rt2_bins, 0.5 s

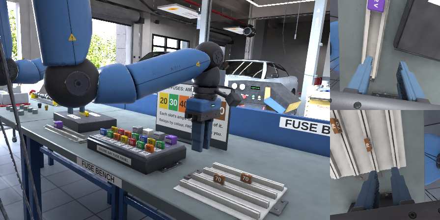R 407 -315 979, 0 0 -100, -100 -3 0, 24. L 400 323 970, 0 -1 -100, 100 3 0, 44. Base. Camera -115 -655 1176, 73 66 -18, 68 -73 5

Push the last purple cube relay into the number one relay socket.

0 128 128 128 128 128 128 190 101 198 103 128 128 128 137 128 128 128
